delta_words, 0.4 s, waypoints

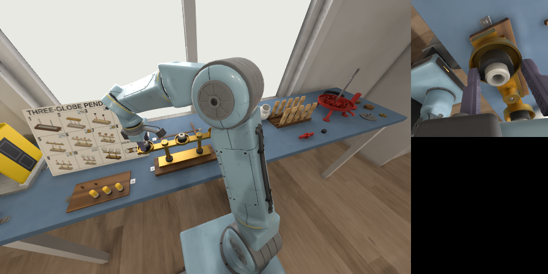R -240 397 360, 0 100 0, -9 0 100, 48. Base. Camera 1430, 0 69 72, 100 0 0

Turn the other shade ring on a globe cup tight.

R away 1 tipaway 0 close 30 B500501500
